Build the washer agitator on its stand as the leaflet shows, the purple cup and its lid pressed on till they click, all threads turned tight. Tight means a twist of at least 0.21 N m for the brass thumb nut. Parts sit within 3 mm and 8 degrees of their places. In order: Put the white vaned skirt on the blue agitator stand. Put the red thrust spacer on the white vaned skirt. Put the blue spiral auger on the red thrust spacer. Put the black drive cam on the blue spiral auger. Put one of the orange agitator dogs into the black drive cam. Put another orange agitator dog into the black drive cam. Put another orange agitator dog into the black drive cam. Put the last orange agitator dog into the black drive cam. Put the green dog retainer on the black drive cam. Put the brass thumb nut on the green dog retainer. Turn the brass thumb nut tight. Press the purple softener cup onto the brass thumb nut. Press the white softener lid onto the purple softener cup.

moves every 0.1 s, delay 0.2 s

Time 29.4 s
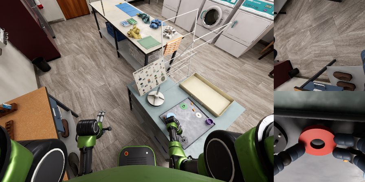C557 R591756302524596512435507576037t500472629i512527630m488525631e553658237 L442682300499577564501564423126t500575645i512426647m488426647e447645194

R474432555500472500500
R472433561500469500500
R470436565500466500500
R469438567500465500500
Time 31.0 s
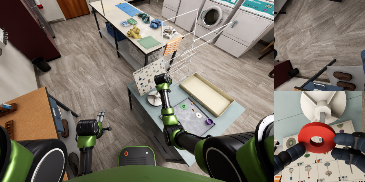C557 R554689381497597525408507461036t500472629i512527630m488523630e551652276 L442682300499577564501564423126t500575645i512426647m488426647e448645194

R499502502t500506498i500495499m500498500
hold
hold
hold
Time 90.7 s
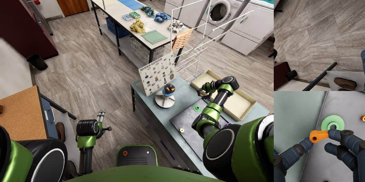C557 R633688359506600505589496454018t500482645i512520647m488515645e587643283 L442682300498577564501564423126t500575645i512426647m488426647e447645193

R462471502524458470500
R465473502521458467500
R468476503517458465500
R471479503512457463500
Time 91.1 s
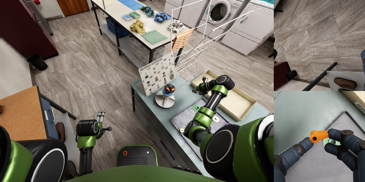C557 R621678361524590536597476495018t500482645i512520647m488515645e575651273 L442682300499577564501564423126t500575645i512426647m488426647e447645194

R474481502508457462500
R476482502504457461500
R478483502500458461500
R479484502496458460500
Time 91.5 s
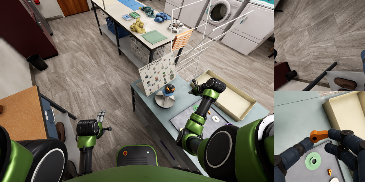C557 R614672363534573559578443526018t500482645i512520647m488515645e568655266 L442682300499577564501564423126t500575645i512426647m488426647e447645194

R480486502491458461500
R481486502487458461500
R481486503484459462500
R480485503481460463500
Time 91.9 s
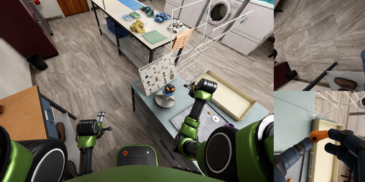C557 R607667364531560573529420553018t500482645i512520647m488515645e562656261 L442682300499577564501564423126t500575645i512426647m488426647e447645194

R479485504477460464500
R478484504474461465500
R477483505471462467500
R474482506469462469500
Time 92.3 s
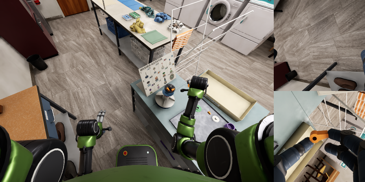C557 R601663365523563574470432567018t500482645i512520647m488515645e560656263 L442682300499577564501564423126t500575645i512426647m488426647e447645194

R470480507467462471500
R466479508466461474500
R459477509466460478500
R452478510466458483500
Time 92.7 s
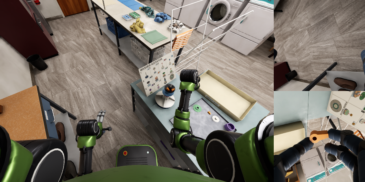C557 R592657367519580557421478557018t500482645i512520647m488515645e558653274 L442682300499577564501564423126t500575645i512426647m488426647e447645194

R444482512467455489500
R439491513467454496500
R443510513467456503500
R452529512467461508500
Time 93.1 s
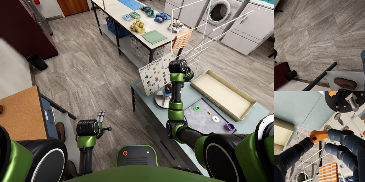C557 R579652370515592536403507524018t500482645i512520647m488515645e554650282 L442682300499577564501564423126t500575645i512426647m488426647e447645194

R468539508474469508500 L500499499
R482538504483477506500
R492527501493486504500
hold
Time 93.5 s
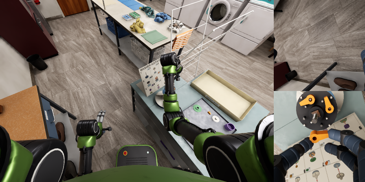C557 R563658373502600505403503478018t500482645i512520647m488515645e551645292 L442682300499577564501564423126t500575645i512426647m488426647e448645193

R499505498500497501500
hold
hold
hold
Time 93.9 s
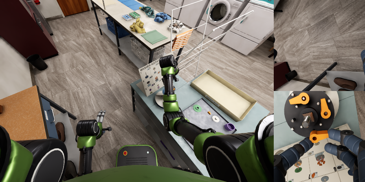C557 R560665373498600498406498466018t500482645i512520647m488515645e551646291 L442682300499577564501564423126t500575645i512426647m488426647e447645193

hold
hold
R501500499
R502500498
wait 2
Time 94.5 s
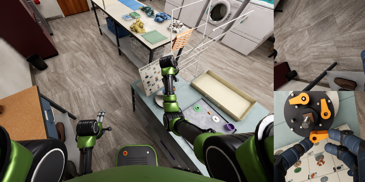C557 R560665373498600498406498466018t500482645i512520647m488515645e551646290 L442682300499577564501564423126t500575645i512426647m488426647e447645194

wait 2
R500500500
R501502500500501501500
R501504501
R502505500
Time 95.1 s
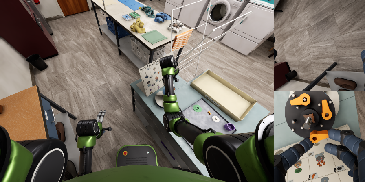C557 R561665373498600498406497466018t500482645i512520647m488515645e551646290 L442682300499577564501564423126t500575645i512426647m488426647e448645194

R501506500
R501506499
R500507499
R500506499
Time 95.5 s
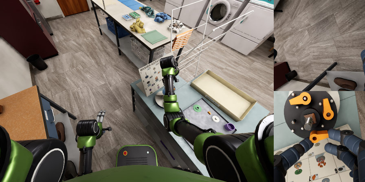C557 R561667374497600498406497466018t500482645i512520647m488515645e552646290 L442682300499577564501564423126t500575645i512426647m488426647e447645193

R500505499t500502499i500496499
R500503499t500499500i500499500
Rt500498500i500502500m500502500
Rt500497500i500503500m500503500
